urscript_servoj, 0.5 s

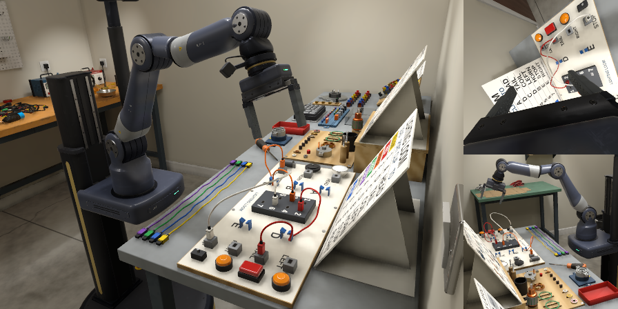R joints 9 39 36 -9 83 -87, 668 -132 290, 34 -21 -92, -91 19 -38, 110. Torso joints 440. Base. Camera 924 -781 511, -46 81 -37, 88 48 -6
servoj([0.1606, 0.6740, 0.6364, -0.1524, 1.4443, -1.5121])
rq_move(1)
set_torso([0.440])
set_base([0.000, 0.000, 0.0000])

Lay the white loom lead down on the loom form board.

servoj([0.1541, 0.7376, 0.5280, -0.1522, 1.5009, -1.5245])
